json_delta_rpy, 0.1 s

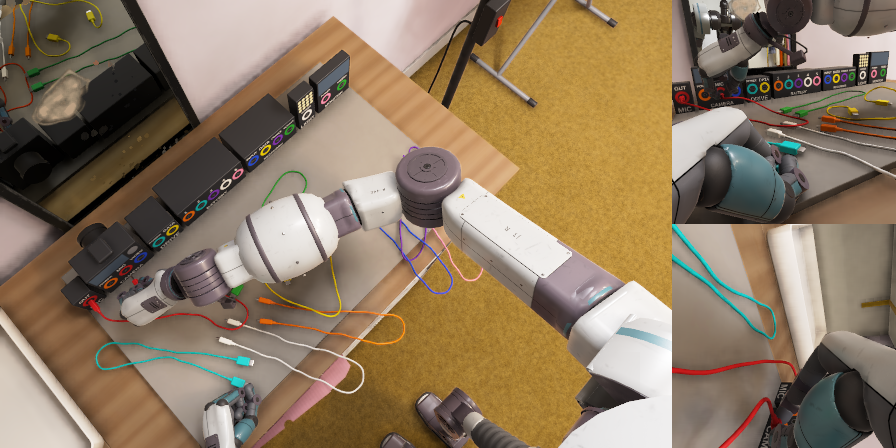R 811 249 65, 71 3 -70, -2 100 2, 0, tips 22 46 153, 25 72 156, 9 56 79. L 484 238 -6, 14 -57 -81, -94 17 -28, 0, tips 48 -79 126, 30 -53 80, 7 -50 80. Base. Camera 374 84 1095, 22 -22 -95, -70 -71 0

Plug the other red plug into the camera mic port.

{"right": {"position": {"x": 2.1, "y": 0.0, "z": -0.1}, "rotation": {"roll": 0.5, "pitch": -0.3, "yaw": 0.6}, "thumb": {"thumb_x": 0.0, "thumb_y": 1.2, "thumb_z": -0.1}, "index": {"index_x": 0.2, "index_y": -1.1, "index_z": -0.1}}}
